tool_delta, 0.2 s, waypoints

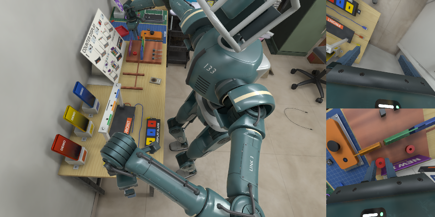R -138 835 1146, 19 98 -5, -20 -1 -98, 26. L -70 594 137, 1 100 -1, 23 -1 -97, 110. Base. Camera 906, 5 84 54, 100 -6 0

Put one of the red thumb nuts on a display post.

R508540487502500489475 B500500500
